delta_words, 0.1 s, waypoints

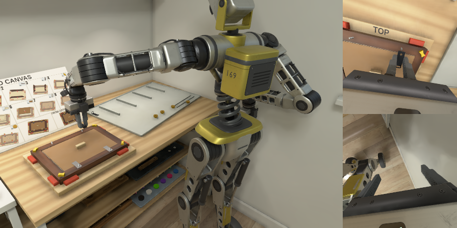R 457 652 1160, 18 98 10, 76 -20 61, 110. L -379 545 922, 0 100 0, 65 -1 76, 17. Base. Camera 637, 2 46 89, 100 -4 0

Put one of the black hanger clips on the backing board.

R near 1 tipaway 0 L left 3 down 21 away 4 tipaway 0 close 17 B500500500
